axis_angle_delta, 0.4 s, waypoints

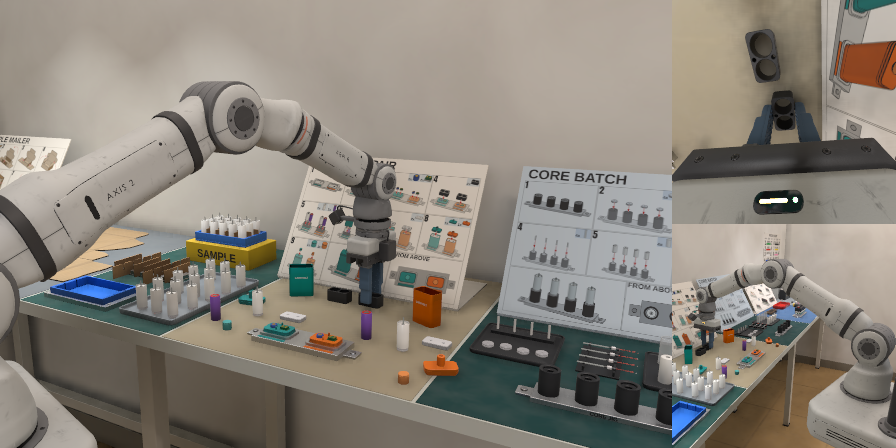R 770 53 821, 0 0 -100, 98 21 0, 28. Base. Camera -61 -696 1208, 68 70 -21, 72 -70 0

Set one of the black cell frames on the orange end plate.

position: 0.1 0.1 1.3; gripper: 2.2
base: 0.0 0.0 0.0
